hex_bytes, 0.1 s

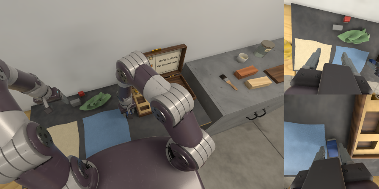R -88 795 369, 0 100 0, 87 0 49, 47. L -435 619 342, -6 98 17, 94 1 33, 70. Base. Head -14 57. Camera 835, 0 84 54, 100 0 0

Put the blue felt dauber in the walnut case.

8008008008008008008D8800800800800800800417800800800800800
